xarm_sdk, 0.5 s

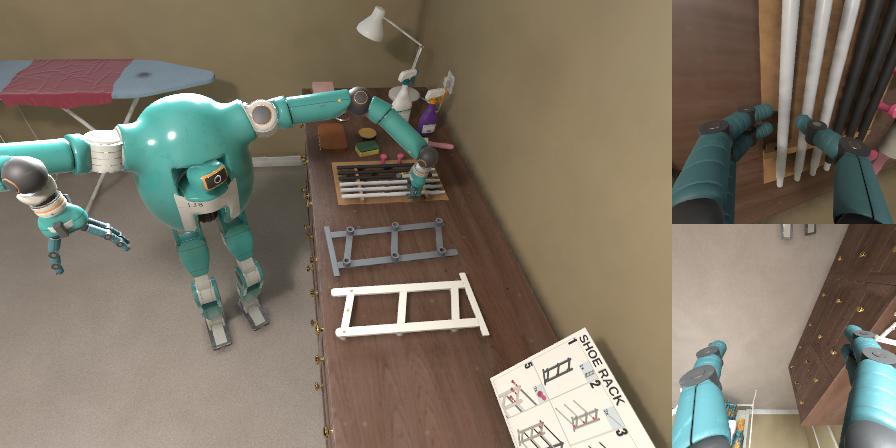R 395 -313 352, 11 13 -98, 2 99 14, 126, tips 0 -75 146, 12 74 147, -12 74 147. L 259 739 54, -33 12 -94, -88 33 35, 24, tips 0 21 145, 12 -20 147, -12 -20 147. Base. Camera 1172 -114 1105, -60 35 -72, 46 89 4
right.set_servo_cartesian([395.0, -312.6, 352.1, 172.1, 6.0, 177.9])
right.set_gripper_position(850)
right.move_thumb(0.0, -74.9, 145.6)
right.move_index(11.5, 73.7, 146.7)
right.move_middle(-11.5, 73.7, 146.7)
left.set_servo_cartesian([258.9, 739.1, 54.0, 159.5, -0.1, -110.9])
left.set_gripper_position(162)
left.move_thumb(0.0, 21.1, 145.3)
left.move_index(11.5, -20.0, 146.7)
left.move_middle(-11.5, -20.0, 146.7)
base.move(0.0, 0.0, 0.0)

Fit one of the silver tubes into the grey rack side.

right.set_servo_cartesian([395.0, -312.6, 352.2, 172.1, 6.0, 177.9])
right.move_index(11.5, 73.6, 146.8)
right.move_middle(-11.5, 73.6, 146.8)
left.set_servo_cartesian([251.0, 742.8, 31.5, 159.6, 0.0, -111.0])
left.set_gripper_position(164)
left.move_thumb(0.0, 21.2, 145.3)
left.move_index(11.5, -20.3, 146.8)
left.move_middle(-11.5, -20.3, 146.8)
base.move(0.1, 0.0, 0.0)
